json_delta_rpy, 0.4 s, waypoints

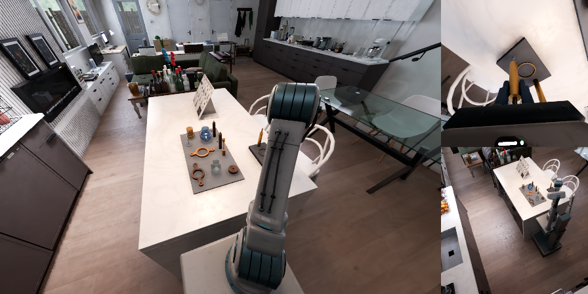R 501 -382 153, 25 -18 -95, 57 82 0, 22. Base. Head -19 42. Camera 2 123 714, 70 -24 -67, -32 -95 0

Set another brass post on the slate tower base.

{"arm": {"position": {"x": -3.2, "y": -3.1, "z": -6.0}, "rotation": {"roll": 0.0, "pitch": 0.1, "yaw": 0.0}, "grip": 0.01}, "base": {"forward": -0.1, "left": 0.0, "turn_left": 0.0}}
